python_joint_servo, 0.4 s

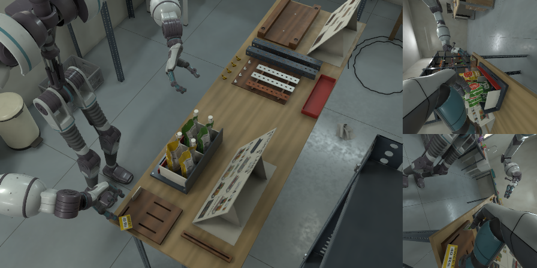R joints 29 72 -37 103 114 -54 -118, 567 -378 74, 54 18 -82, -36 93 -4, 52, tips 21 9 153, 21 107 155, 9 54 93. L joints 9 70 -15 134 67 -32 -69, 536 233 204, 81 -6 -58, 8 100 0, 89, tips 21 -3 153, 30 -113 154, 6 -113 154. Torso joints 561. Base. Camera 1216 -812 1499, -30 51 -81, 87 50 -1
right.servo_j([0.511, 1.262, -0.640, 1.802, 1.987, -0.939, -2.065])
right.gripper.move(0.052)
right.move_thumb(0.021, 0.009, 0.153)
right.move_index(0.021, 0.107, 0.155)
right.move_middle(0.009, 0.054, 0.093)
left.servo_j([0.160, 1.214, -0.265, 2.340, 1.177, -0.555, -1.212])
left.gripper.move(0.089)
left.move_thumb(0.021, -0.003, 0.153)
left.move_index(0.030, -0.113, 0.154)
left.move_middle(0.006, -0.113, 0.154)
torso.move(0.561)
base.move(0.000, 0.000, 0.000)

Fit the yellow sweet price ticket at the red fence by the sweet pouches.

right.servo_j([0.747, 1.083, -0.716, 1.563, 1.922, -1.390, -2.149])
right.move_thumb(0.021, 0.008, 0.153)
right.move_index(0.021, 0.108, 0.155)
right.move_middle(0.008, 0.054, 0.093)
left.servo_j([0.159, 1.216, -0.265, 2.339, 1.180, -0.553, -1.214])
